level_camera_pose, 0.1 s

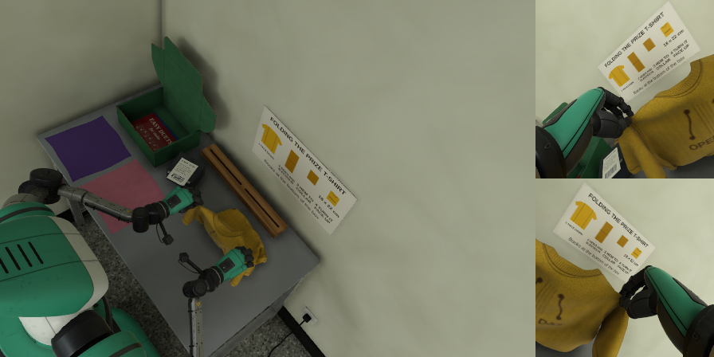R 175 1310 550, 49 77 42, 58 -64 50, 0, tips 15 46 121, 19 59 125, 5 57 125, -12 53 122, -27 54 109. L 9 1309 733, 48 76 43, -58 64 -50, 0, tips 18 -47 122, 27 -56 125, 4 -54 125, -12 -50 122, -27 -52 109. Base. Camera 1534, 16 82 54, 98 -19 0
R544828387549577542558436550000t500500500i500500500m500500500r500500500l500500500 L502827433548576543442564450000t500500500i500500500m500500500r500500500l500500500 B500500500

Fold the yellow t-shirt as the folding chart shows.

R540833384547578540560438551000t504523487i500483493m500492496 L498832430547578541441562449001t502476486i493517492m500508497l500499500
